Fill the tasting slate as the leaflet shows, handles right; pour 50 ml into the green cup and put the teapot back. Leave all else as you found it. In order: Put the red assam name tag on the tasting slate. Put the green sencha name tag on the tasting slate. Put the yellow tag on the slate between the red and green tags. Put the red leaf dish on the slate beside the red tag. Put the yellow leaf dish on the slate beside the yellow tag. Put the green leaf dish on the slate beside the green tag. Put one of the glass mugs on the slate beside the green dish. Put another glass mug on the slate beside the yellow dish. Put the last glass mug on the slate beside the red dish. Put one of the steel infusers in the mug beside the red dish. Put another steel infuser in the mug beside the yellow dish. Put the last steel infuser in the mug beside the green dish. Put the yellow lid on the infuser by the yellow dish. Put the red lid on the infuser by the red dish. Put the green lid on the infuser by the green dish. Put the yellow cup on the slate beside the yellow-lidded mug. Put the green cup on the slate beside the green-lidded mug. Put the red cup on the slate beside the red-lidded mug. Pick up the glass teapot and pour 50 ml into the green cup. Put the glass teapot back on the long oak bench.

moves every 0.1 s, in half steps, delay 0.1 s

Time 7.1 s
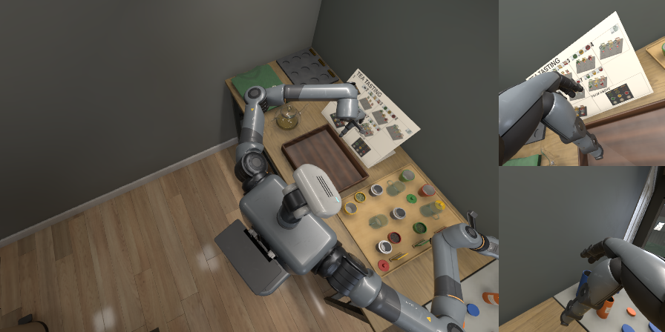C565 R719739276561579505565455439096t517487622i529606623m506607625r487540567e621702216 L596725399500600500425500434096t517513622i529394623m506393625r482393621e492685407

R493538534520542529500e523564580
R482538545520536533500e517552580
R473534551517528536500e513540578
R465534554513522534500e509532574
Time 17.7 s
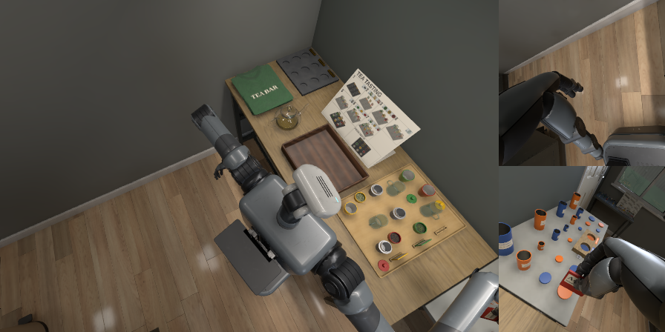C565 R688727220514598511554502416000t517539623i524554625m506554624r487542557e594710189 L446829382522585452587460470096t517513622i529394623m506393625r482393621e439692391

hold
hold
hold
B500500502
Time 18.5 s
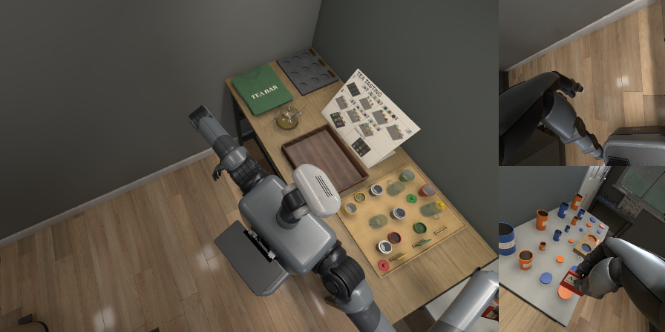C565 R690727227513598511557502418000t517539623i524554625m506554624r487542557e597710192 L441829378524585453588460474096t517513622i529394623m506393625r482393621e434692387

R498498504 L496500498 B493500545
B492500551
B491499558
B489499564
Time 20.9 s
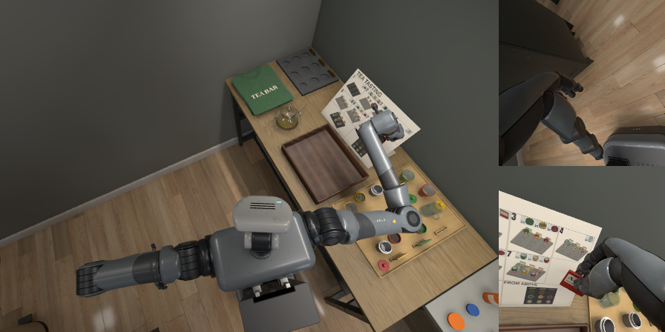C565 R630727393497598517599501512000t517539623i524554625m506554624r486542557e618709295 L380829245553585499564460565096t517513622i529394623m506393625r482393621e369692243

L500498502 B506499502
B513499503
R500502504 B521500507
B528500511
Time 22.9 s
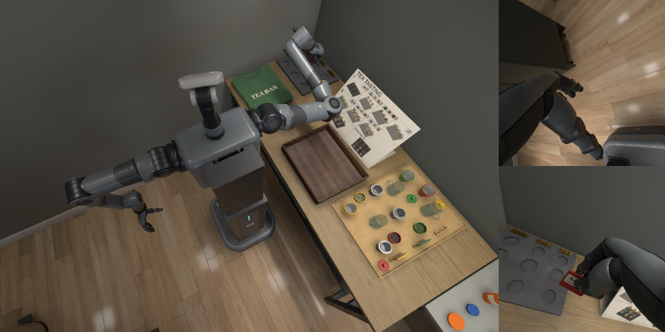C565 R557727520493599516595501532000t517538623i524554625m506554625r486543557e566709421 L344829322552585510549460578096t517513622i529394623m506393625r482393621e333692317

B556501513
B550501513
B544501513
B537501509
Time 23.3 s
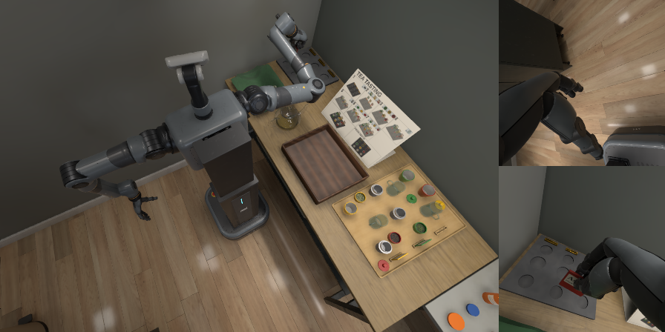C565 R540727543493599515593501536000t517538623i524554625m506554625r486543557e552709445 L334829336551585513546460580096t517513622i529394623m506393625r482393621e324692331

B530501506
B523501504
B515501503
B507501501
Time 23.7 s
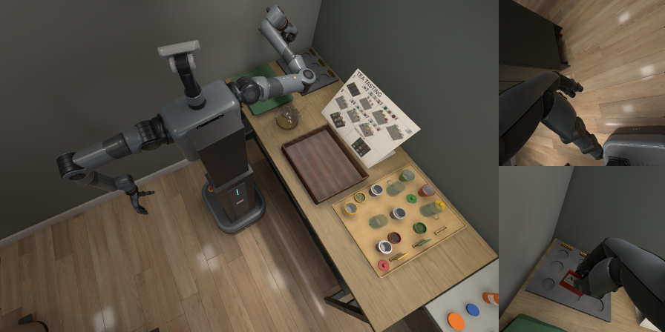C565 R531727554492599515593501538000t517538623i524554625m506554625r486543557e546709456 L330829343551585513544460580096t517513622i529394623m506393625r482393621e320692338

hold
hold
hold
hold
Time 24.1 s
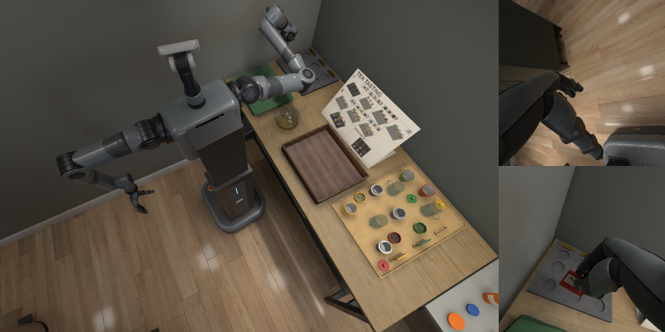C565 R532727553492598516593501538000t517538623i524554625m506554625r486543557e546709456 L330829343551585514545460580096t517513622i529394623m506393625r482393621e319692339

hold
hold
hold
hold
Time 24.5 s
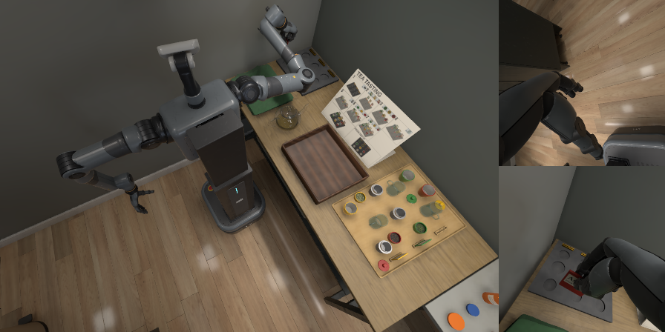C565 R531727554492598516593501538000t517538623i524554625m506554625r486543557e546709456 L330829343551585514544460580096t517513622i529394623m506393625r482393621e319692339

hold
B500500500
E489500
E464501
E430502
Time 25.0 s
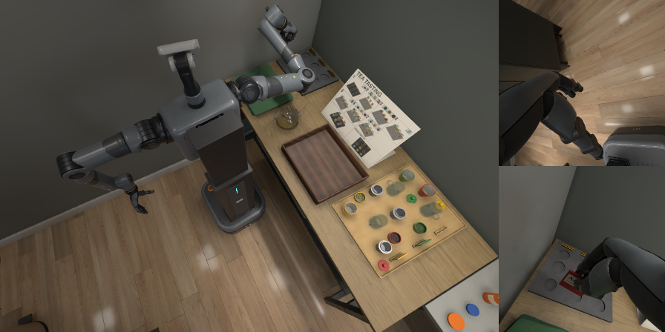C565 R531727554492598516592501538000t517538623i524554625m506554625r486543557e545709456 L330829343551585514544460580096t517513622i529394623m506393625r482393621e320692339

E397503
E374504
E363504
E368504
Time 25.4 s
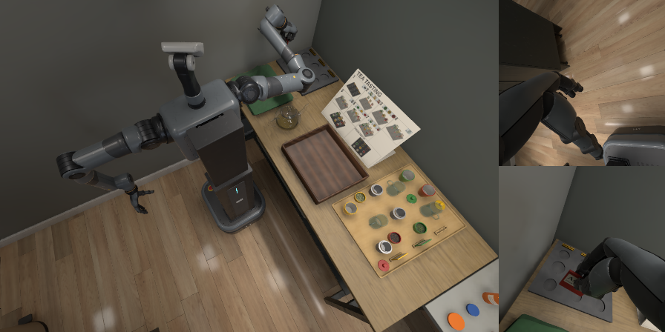C565 R531727554492598516593501538000t517538623i524554625m506554625r486543557e545709456 L330829343551585514544460580096t517513622i529394623m506393625r482393621e320692339

E388503
E421502
hold
hold
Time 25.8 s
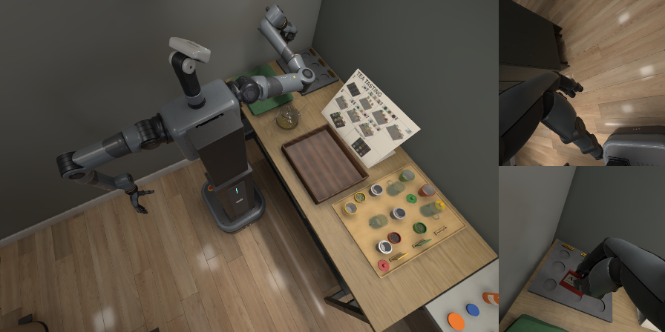C565 R531727554492598516593501538000t517538623i524554625m506554625r486543557e546709456 L330829343551585514544460580096t517513622i529394623m506393625r482393621e320692339

hold
hold
hold
Rt502514495i499491496m500493496
hold
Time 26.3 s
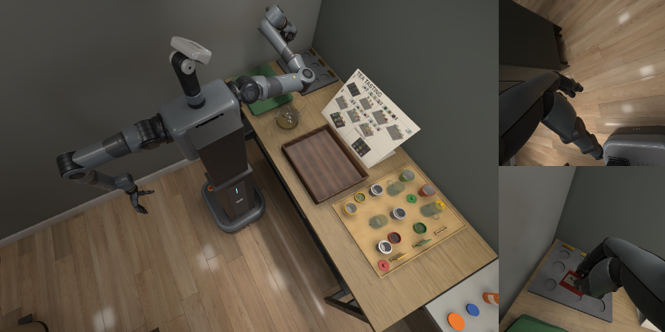C565 R531727554492598516593501538000t517538623i524554625m506554625r486543557e546709456 L330829343551585514544460580096t517513622i529394623m506393625r482393621e320692339

R507502499
R521506497
R542514493500498500500
R562520489
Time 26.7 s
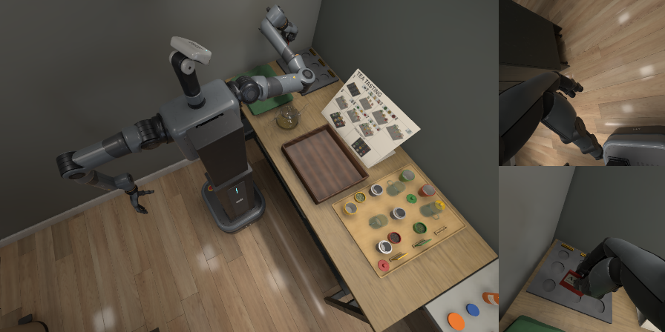C565 R534727554492598516592501538000t517538623i524554625m506553624r486543557e546710454 L330829343551585514544460580096t517513622i529394623m506393625r482393621e320692339

R579526485500498500500
R591530483500498500500
R596532484500496500500e509512458
R599532484500496500500e507508465
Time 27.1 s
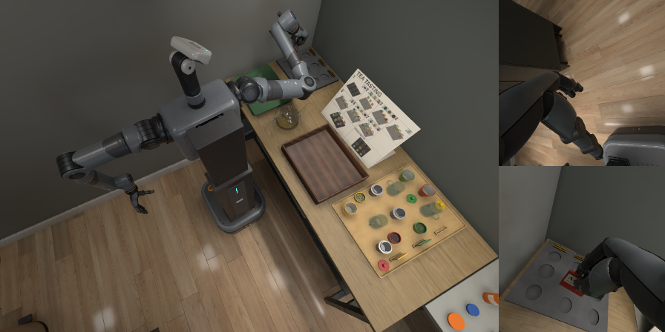C565 R552733551492598515592502540000t517538623i524554625m506553624r486543557e548714445 L330829343551585514544460580096t517513622i529394623m506393625r482393621e320692339

R599532484e505508469
R599532484500498500500e503506476
R599532484500496500500e502506480
R598532485e501502486
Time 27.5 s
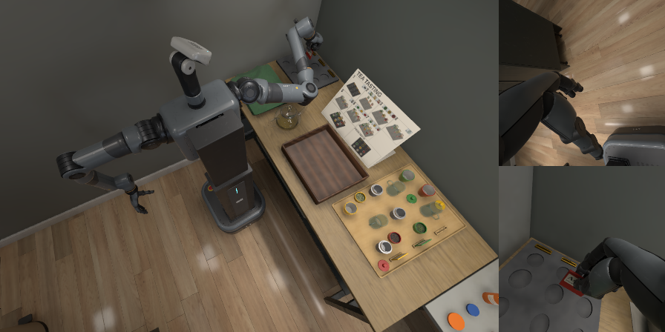C565 R573740548491599514590502542000t517538623i524554625m506553624r486543557e549715440 L330829343551585514544460580096t517513622i529394623m506393625r482393621e320692339

R599532484502498499500
R599530484502496499500
R592532485500496500500
R579534488
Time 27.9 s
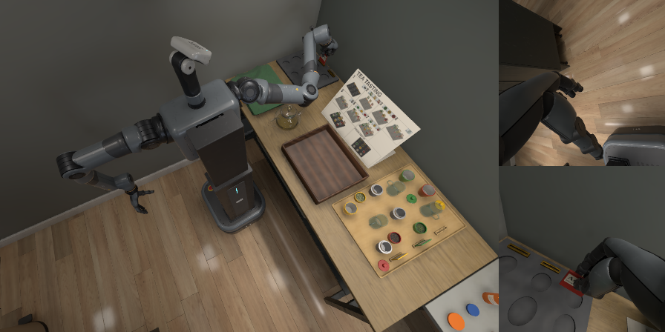C565 R594747544490598514589502545000t517538623i524554625m506553624r486543557e549715440 L330829343551585514544460580096t517513622i529394623m506393625r482393621e320692339

R560538491500498497500
R537542494
R519544497
R507538499
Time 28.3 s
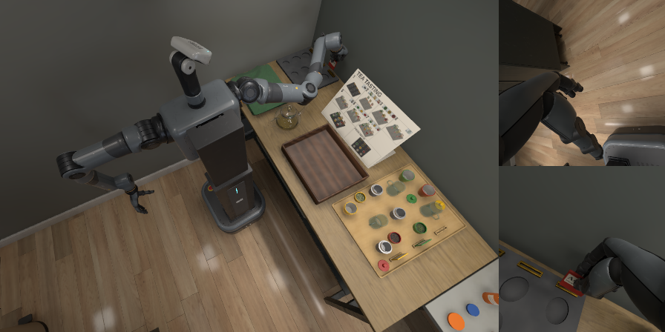C565 R606756543490599514589502546000t517538623i524554625m506553624r486543557e548716443 L330829343551585514544460580096t517513622i529394623m506393625r482393621e320692339

R500528500
hold
hold
R500498500
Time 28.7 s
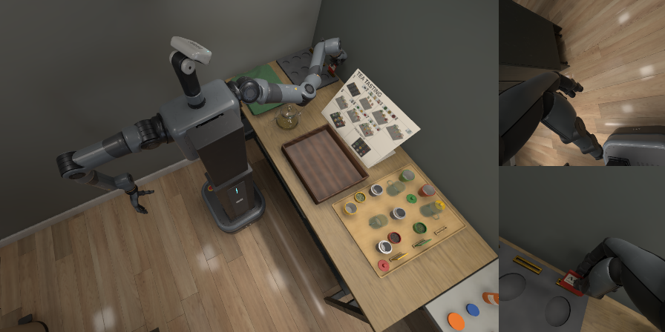C565 R606761543491599514589502546000t517538623i524554625m506553624r486543557e547718443 L330829343551585514544460580096t517513622i529394623m506393625r482393621e320692339

hold
R501500502
R503500503502498496500
R505500503505496493500
R506500500505496493500
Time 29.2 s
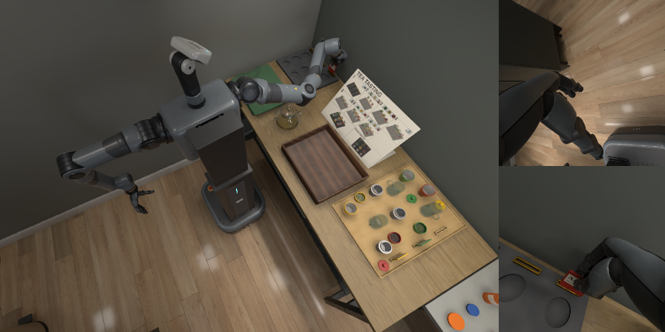C565 R607761543493599515588499547000t517538623i524554625m506553624r486543557e547718442 L330829343551585514544460580096t517513622i529394623m506393625r482393621e320692339

R504500502504496492500
R505500503504498492500
R505500503503498495500
hold
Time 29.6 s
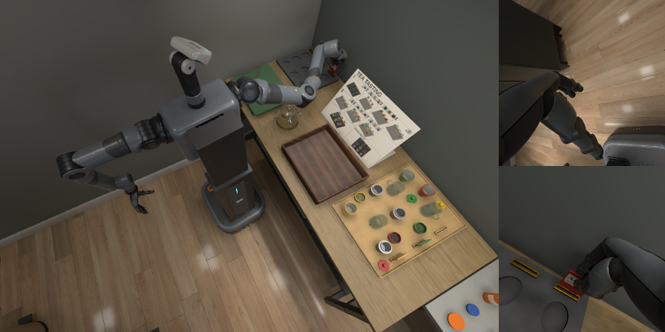C565 R608761544498598518587493549000t517538623i524554625m506553624r486543557e547719441 L330829343551585514544460580096t517513622i529394623m506393625r482393621e320692339

R500500500
hold
hold
R500508500e502496499
R500518500
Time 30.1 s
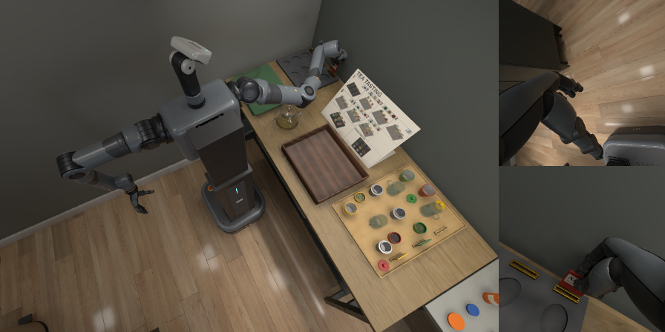C565 R608761544498598518587493549000t517538623i524554625m506553624r486543557e547719441 L330829343551585514544460580096t517513622i529394623m506393625r482393621e320692339

R500522500
R500522500
R499518498
R499512498
